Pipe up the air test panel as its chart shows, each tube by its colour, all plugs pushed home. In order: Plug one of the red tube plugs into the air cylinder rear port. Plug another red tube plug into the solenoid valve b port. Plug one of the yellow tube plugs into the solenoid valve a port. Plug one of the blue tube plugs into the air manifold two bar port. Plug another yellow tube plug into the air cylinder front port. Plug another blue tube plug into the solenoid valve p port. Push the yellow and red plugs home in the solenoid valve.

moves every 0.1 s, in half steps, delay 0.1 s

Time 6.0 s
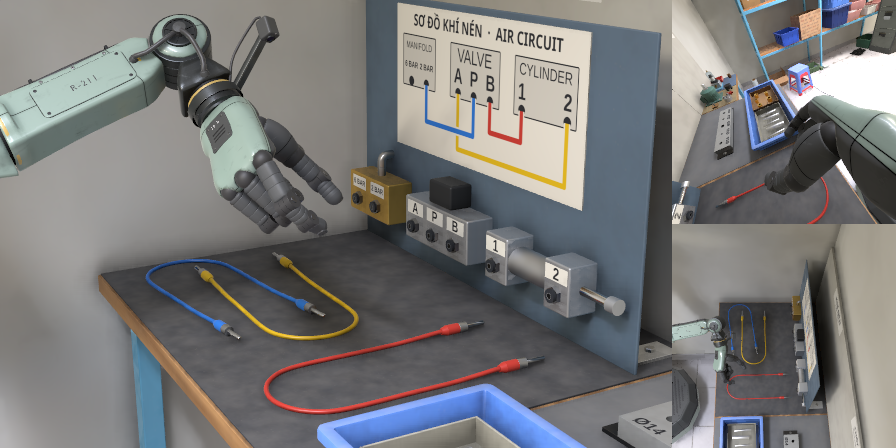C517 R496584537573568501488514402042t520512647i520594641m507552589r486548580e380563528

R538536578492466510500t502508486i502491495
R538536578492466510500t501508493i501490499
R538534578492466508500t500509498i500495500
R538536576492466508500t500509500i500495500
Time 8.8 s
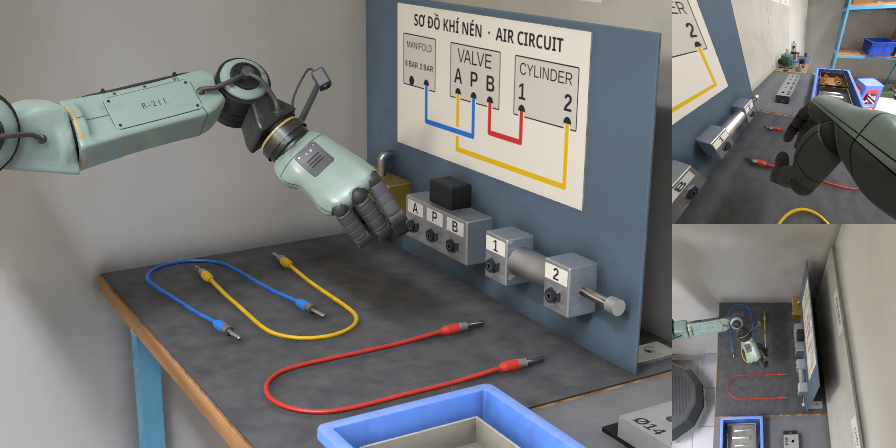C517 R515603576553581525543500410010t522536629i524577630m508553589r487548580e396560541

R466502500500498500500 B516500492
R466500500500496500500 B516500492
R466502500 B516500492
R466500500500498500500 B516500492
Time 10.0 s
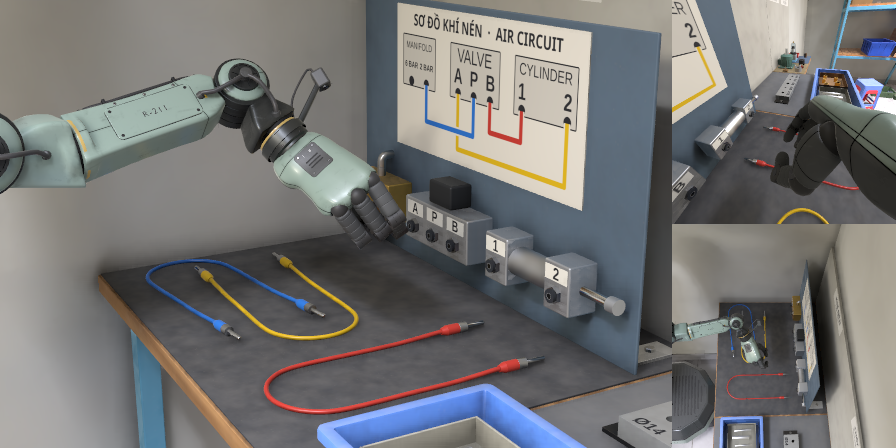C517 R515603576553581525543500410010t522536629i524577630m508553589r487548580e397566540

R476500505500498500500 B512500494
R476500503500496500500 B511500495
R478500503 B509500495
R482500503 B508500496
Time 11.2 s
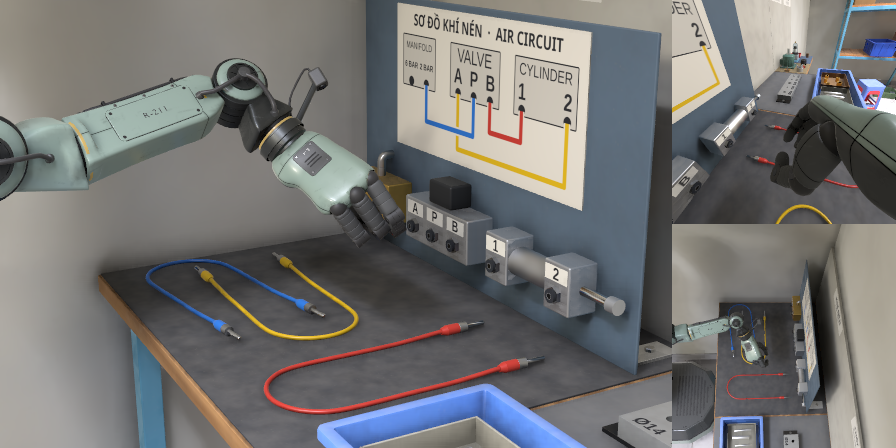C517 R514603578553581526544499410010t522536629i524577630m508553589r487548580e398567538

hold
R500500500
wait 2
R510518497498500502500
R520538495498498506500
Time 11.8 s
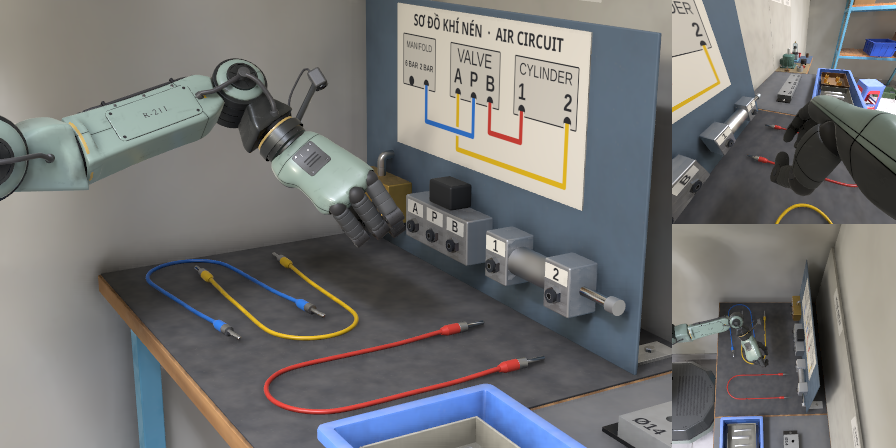C517 R514603578553581526544499410010t522536629i524577630m508553589r487548580e398567538

R530558492498498508500
R537572490496498510500
R539576490495498512500
R537572490496496510500
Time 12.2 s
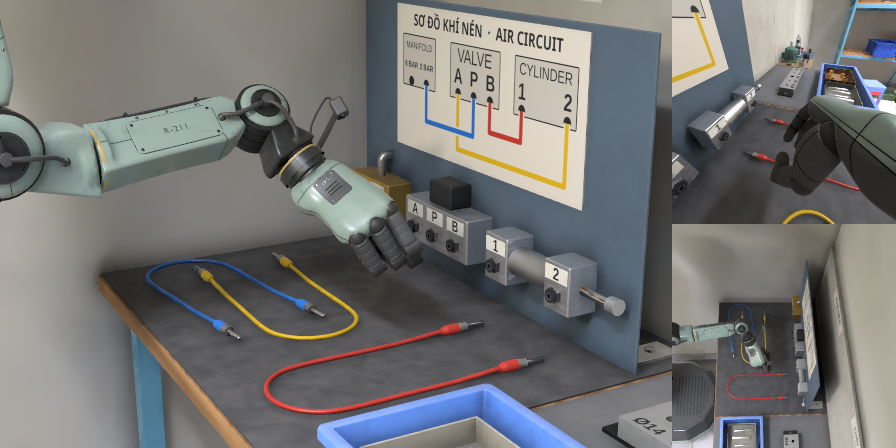C517 R520616576548584524546500411010t522536629i524577630m508553589r487548580e403566541

R530556492496498508500
R520538493498500506500
R510518499
hold
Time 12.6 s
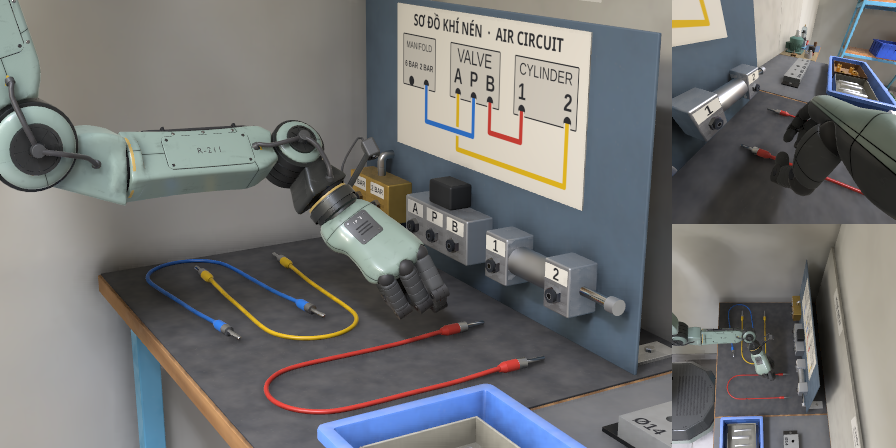C517 R527629575542588523547500412010t522536629i524577630m508553589r487548580e411565545

R500500500498498500500
hold
R500500500500500500500
R502500502
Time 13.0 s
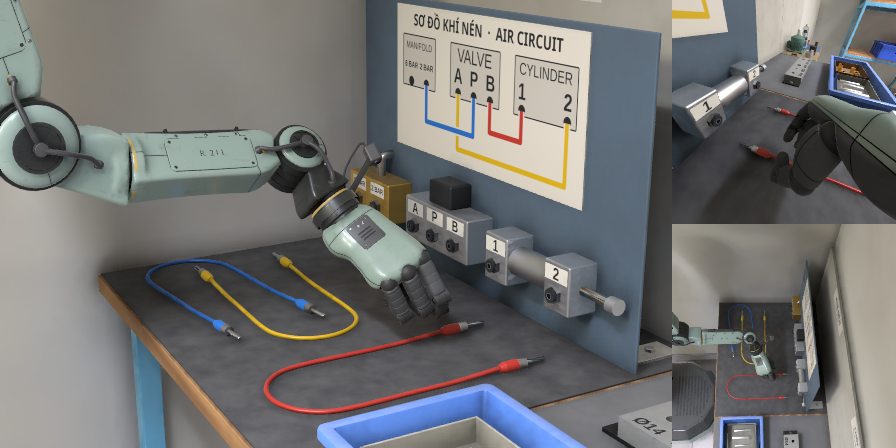C517 R527630575541588522548500412010t522536629i524577630m508553589r487548580e412565545

R512510507500502500500
R523520511
R529526515500504500500
R529528517
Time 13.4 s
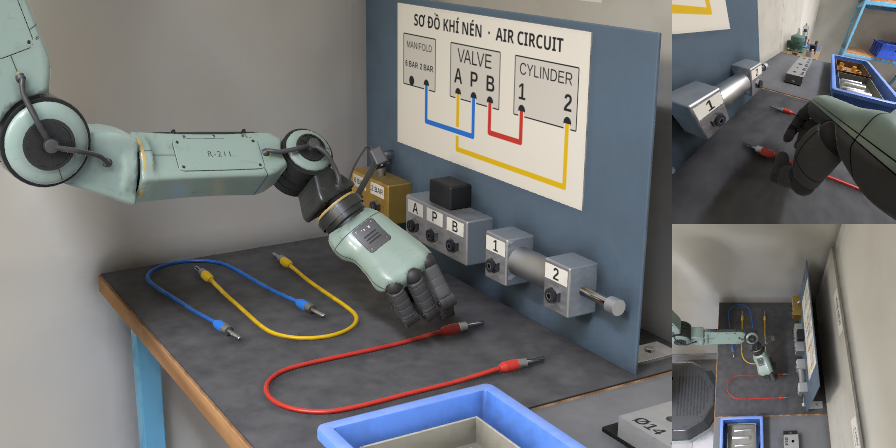C517 R530632576542588522547500412010t522536629i524577630m508553590r487548580e415564547

R523526513500502500500
R514524507
R508520504
R506516502
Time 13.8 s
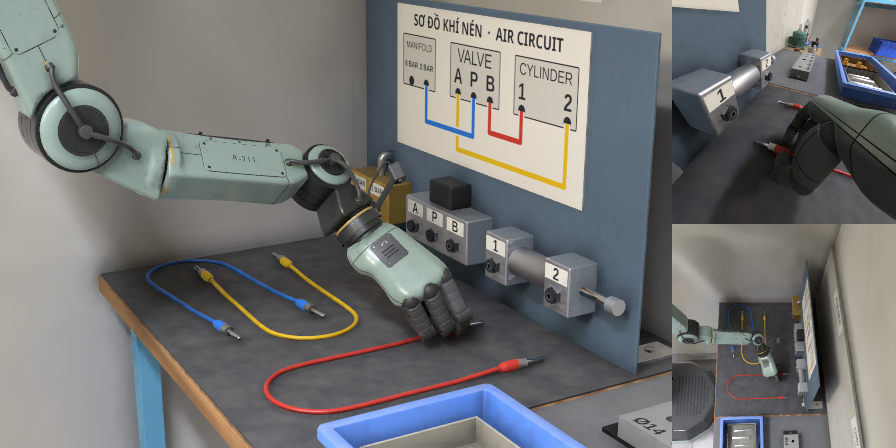C517 R535638579542588521545500411010t522536629i524577630m508553590r487548580e423561552

R502510502
R500504500
R500500500
Rt500502500i500499500
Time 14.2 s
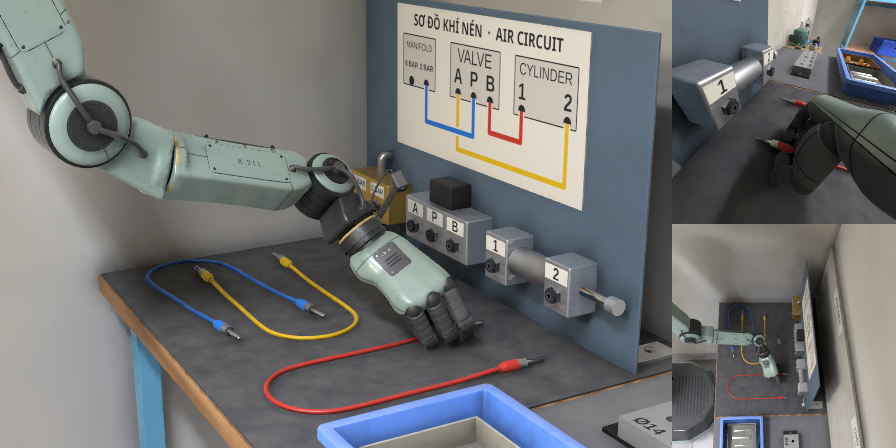C517 R536640579542588521545500411010t522536629i524577630m508553589r487548580e425560553

Rt500505500i500495500
hold
Ri501495500
Ri501495500
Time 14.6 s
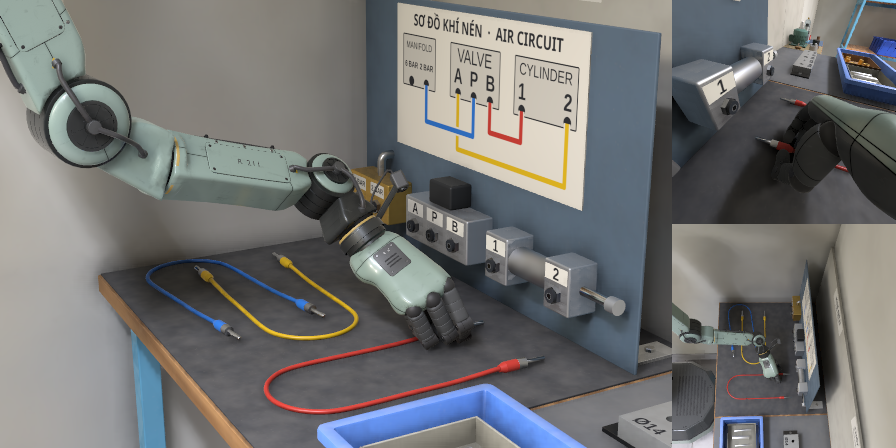C517 R535640579542588521545500411004t523540629i524573630m508553589r487548580e425560553

Ri501495500
Rt500498500i499500500
Rt500502498i500498498m500500499r500500499
Rt501507496i501494496m500500496r500500496
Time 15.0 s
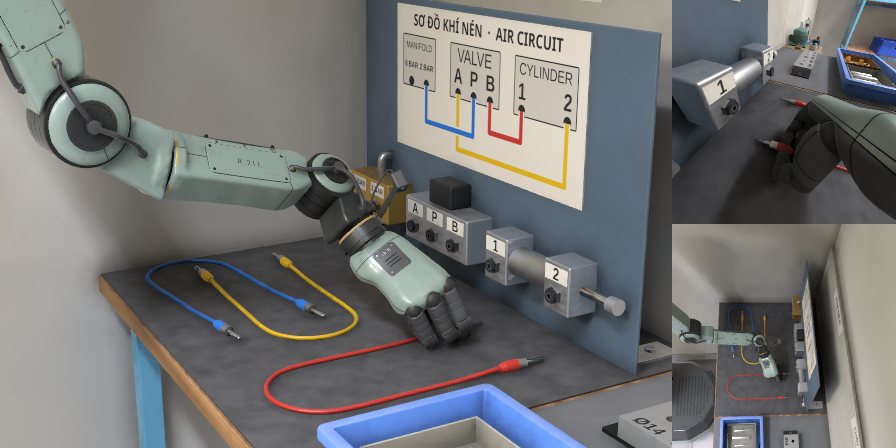C517 R535640579542588521545500411003t522539629i524570631m508553589r487548580e425560553

Rt501510495i502491495
Rt501508497m500500496r500500496
Rt501509497i501492497m500500496r500500497
Rr500500497
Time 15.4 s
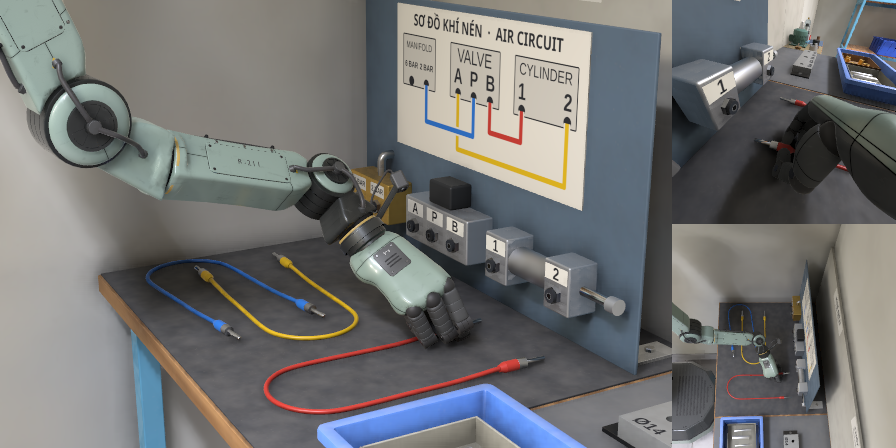C517 R535640579542588521545500411000t523542628i525568629m508553585r487548575e425560553

Ri502491496m500500496r500501497
Rt501510496i502490495m500500496r500501497
R500496500
R498476500500502502500m501500497r500501497
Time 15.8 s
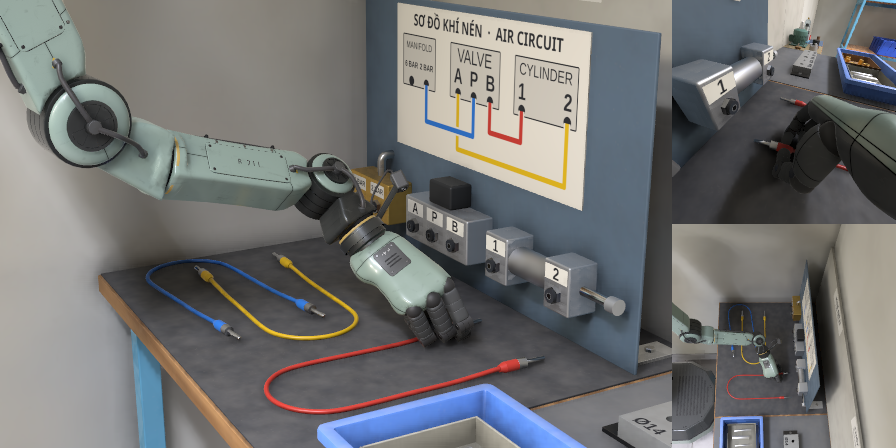C517 R535640579542588521545500411000t522542628i525568630m508553579r487549571e425560553

R492452500
R478432499498502502500m500501497r500501498
R466424496498504504500
R472432503498504504500r500501499
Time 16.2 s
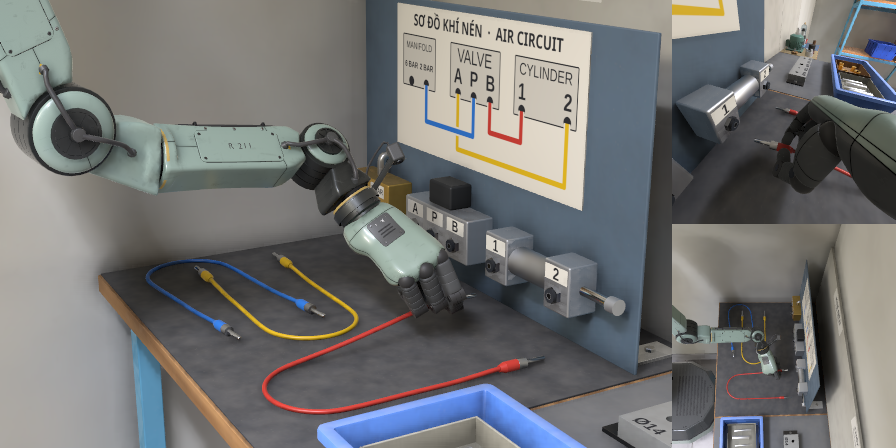C517 R532629579541589520543500410000t522542628i525568630m508553576r486551568e420562551

R488454509498504504500
R509486514498504504500
R527510517
R521512511500500502500
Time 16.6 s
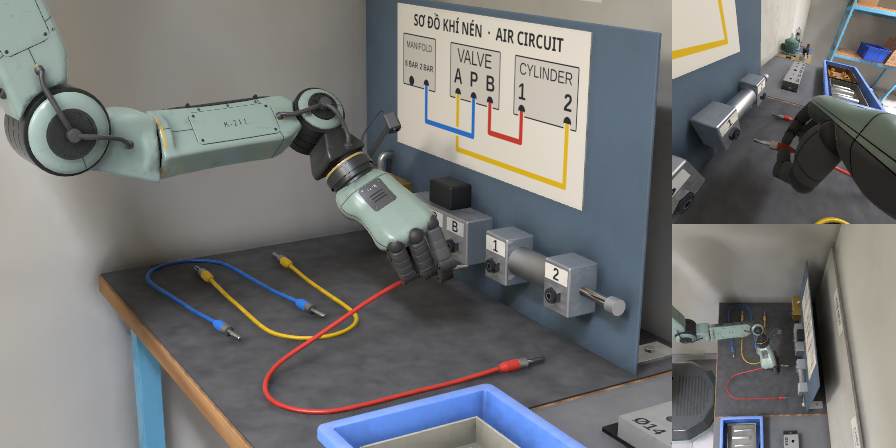C517 R531621581539590517541500409000t522542628i525568630m508554576r486551567e419562551

R506504502
hold
hold
hold
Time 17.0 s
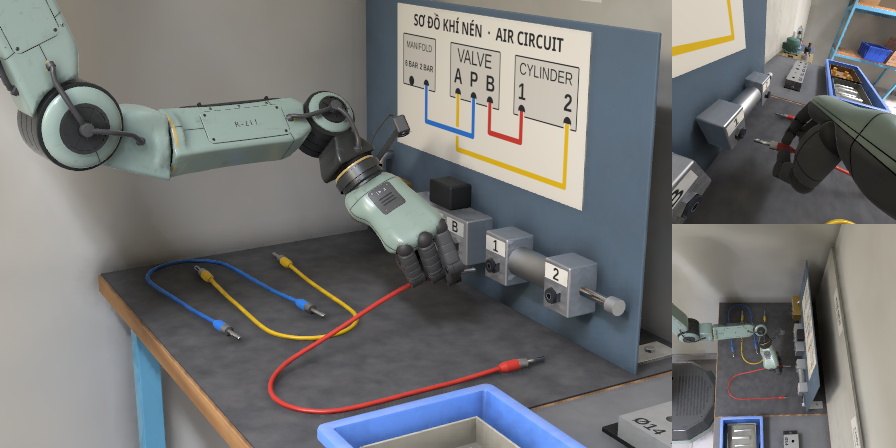C517 R533622582539591518541500409000t522542628i525568630m508554576r486551567e422561553

hold
R502502502
hold
hold
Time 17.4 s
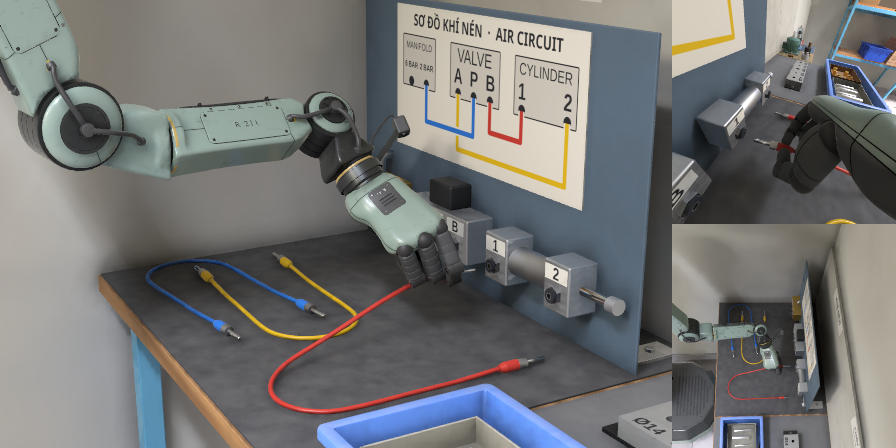C517 R533623582539591518541500409000t522542628i525568630m508554576r486551567e422561553

hold
R510500502500502498500
R520500507500504496500
R520498509500504496500
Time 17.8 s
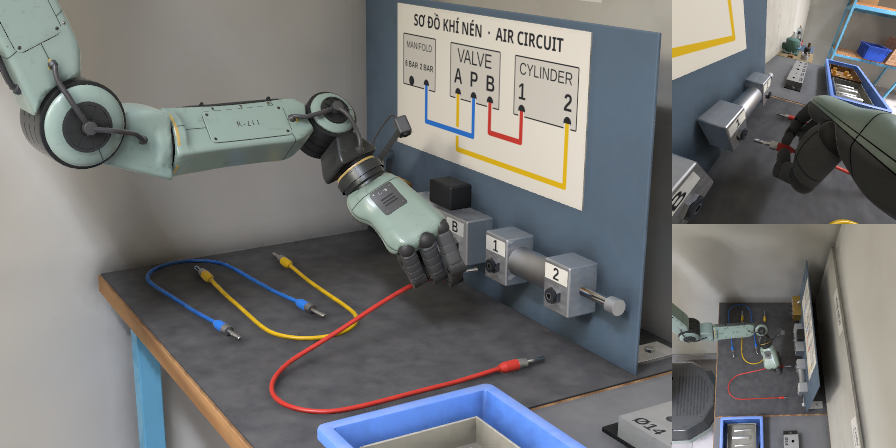C517 R534623582540590517540500408000t522542628i525568630m508554576r486551567e423561553

R516498509
R512498507
R510500504
R512500505
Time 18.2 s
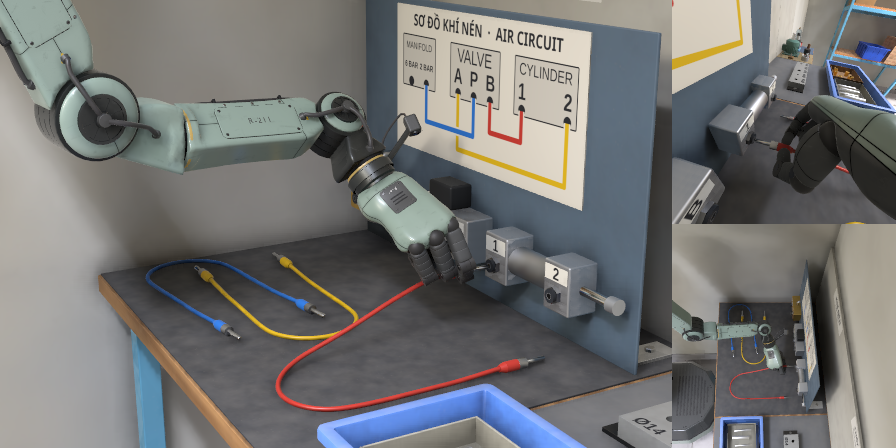C517 R538622584541590517539499408000t522542628i525568630m508554576r486551567e427559556

R512500505
hold
hold
hold
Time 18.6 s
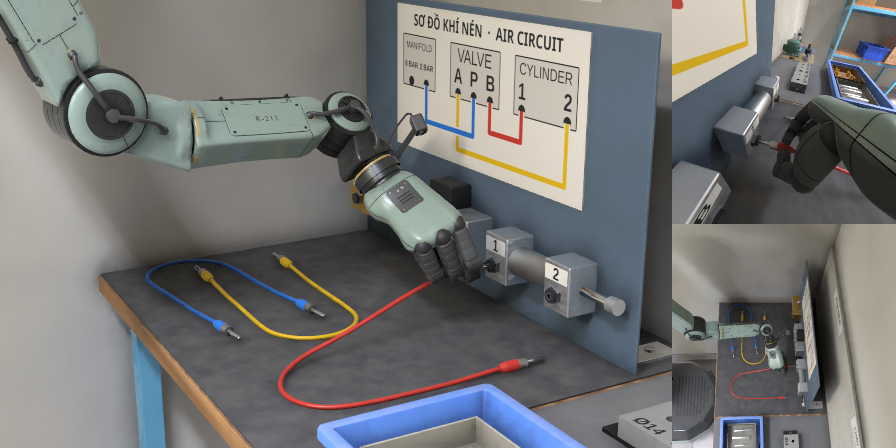C517 R540622585541590517539499408000t522542628i525568630m508554576r486551567e429558557

hold
hold
hold
R500498500
hold
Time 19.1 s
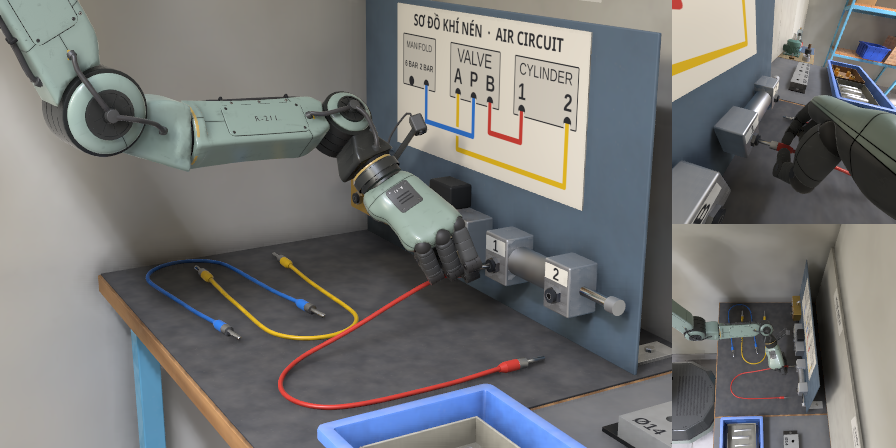C517 R540622585541589517539500408000t522542628i525568630m508554576r486551567e429558557

hold
hold
R506498504t503516492i503485491m500500501r500500501
R510496508500498500500t504524486i505478485
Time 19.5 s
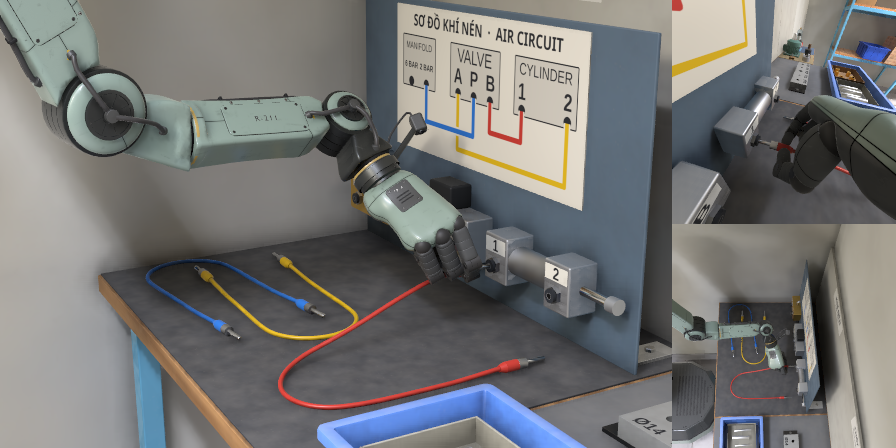C517 R540622585541590517539499408000t522542628i525568630m508554576r486551568e429558557

R511494511i505477485
R515494513t504524486i505476484r500500499
R519494515
R519494517t505524486m500500499
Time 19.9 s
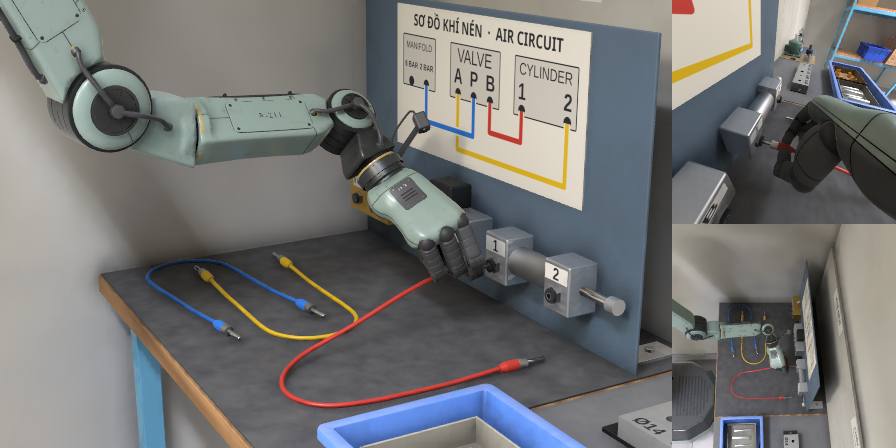C517 R541622586541590517539499408000t522543628i525568631m508554576r486551568e430557558

R515492517
R515490519502498498500
R517490519
R519488515
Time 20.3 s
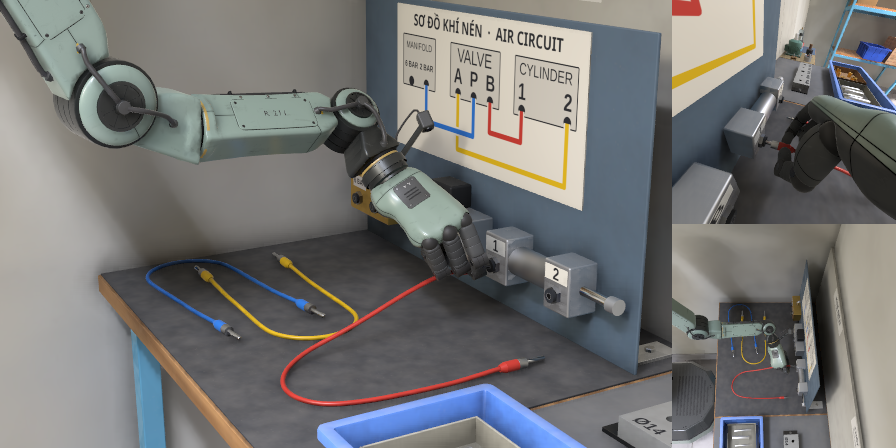C517 R542622587541590517539500408000t521544628i524569631m508554576r486551567e432556559

R519490515
R521494515t505523485
R521496517
R519496519
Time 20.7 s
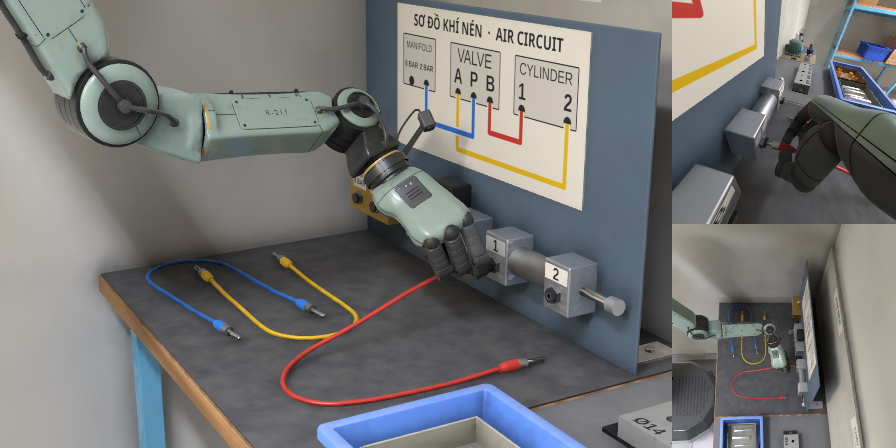C517 R542622587541590517539500408000t520544628i524569631m508554575r486551567e432556559

R523494523
R527492525
R529490523
R527488521
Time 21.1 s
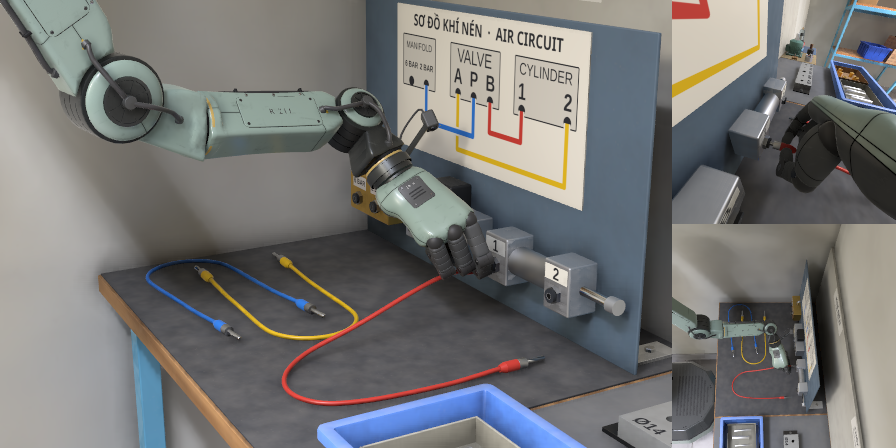C517 R544622588541590517539500408000t519545628i524570632m508554575r486551567e434555560

R521490519
R515492517
R511494511
R508496506
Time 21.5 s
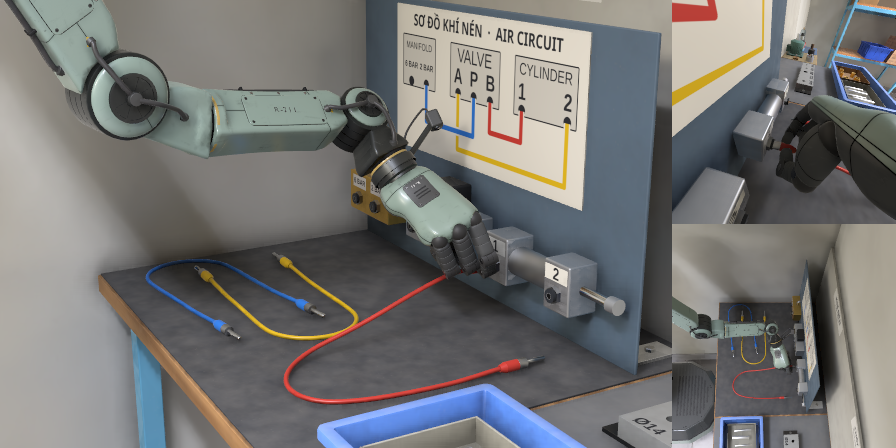C517 R545622588541590517539500408000t519545628i524569632m508554575r486551567e435554561

R504498502
R502498500
hold
R502498502
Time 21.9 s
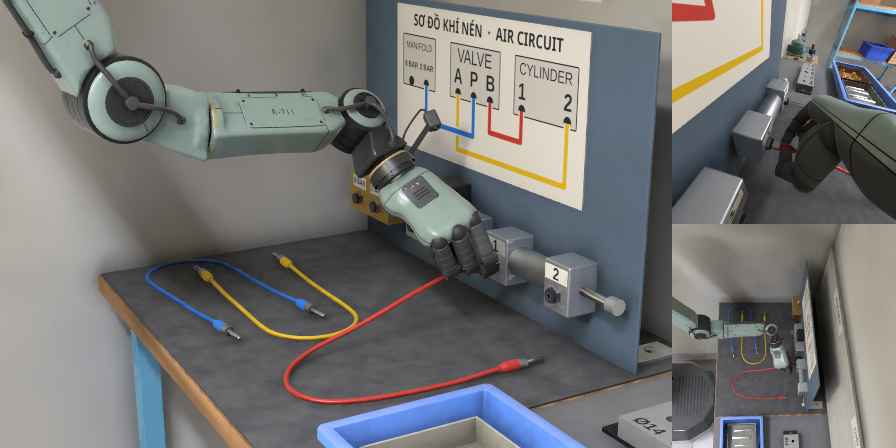C517 R545622588541589518539500408000t520544628i525569632m508554575r486551567e434555560

R504498500
hold
hold
R502498502t504518490i503480488
Rt501506497i501493497
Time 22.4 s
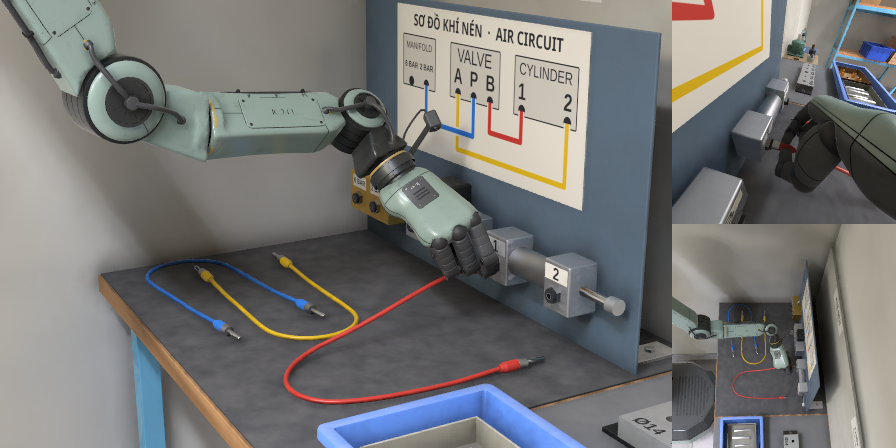C517 R545622588541589518540500408000t520544628i525569632m508554575r486551567e434555560

Rt500499500i499500500
Ri499501500
Rt500499500
R502500502i500501500
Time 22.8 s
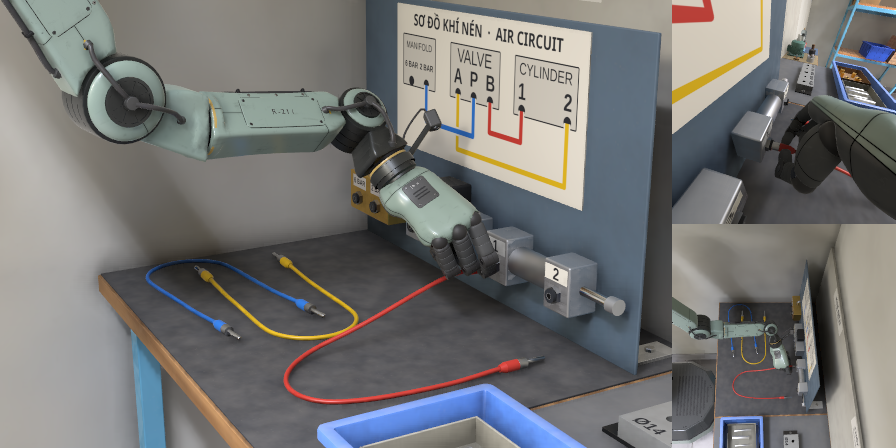C517 R545622588541589518539500408001t519542628i524570632m508554575r486551567e434555560

Rt500497500i500503500
Rt501493501i499507499m500499504r500499503
Rt502493500i499507498m500499507r500497507
Rt502496500i499504499m500500507r500498509
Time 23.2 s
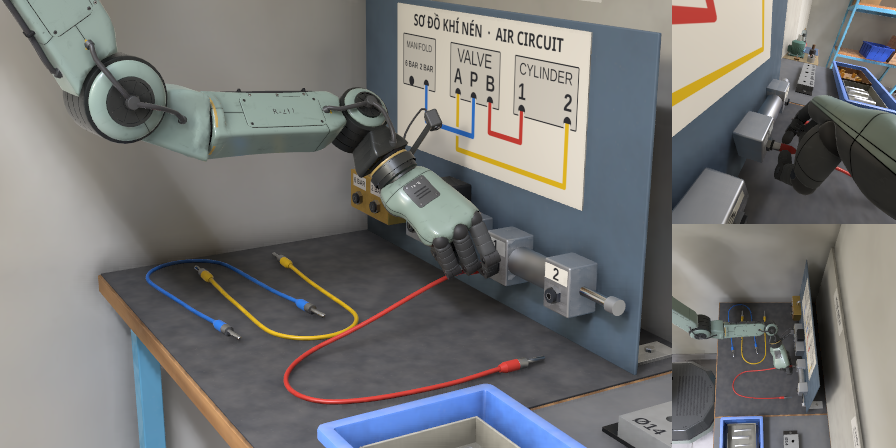C517 R545622588541589518540500408006t520539629i524574632m508553576r486551568e434555560

Ri500500499m500500507r500499507
Rt501500500i500499500m500500507r500500505
R498496500
R490480496r500500502
